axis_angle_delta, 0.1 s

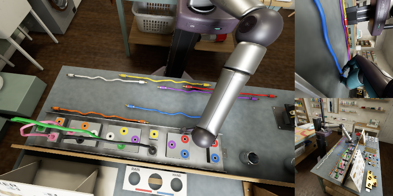R 529 149 873, -5 70 -71, -100 -1 7, 1, tips 13 35 123, 17 59 125, 7 43 68, -9 40 60, -21 40 54. Base. Camera 751 -172 1506, -41 -5 -91, -13 99 1

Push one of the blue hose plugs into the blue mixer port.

position: 0.0 0.0 -0.1; rotation: -0.84 -0.25 0.47 0.1; gripper: 0.0; thumb: 0.5 2.8 -1.2; index: 0.4 -2.7 -1.3; middle: 0.0 0.0 -0.3; ring: -0.1 0.1 -0.4; little: 0.0 0.1 -0.2
base: 0.0 0.0 0.0
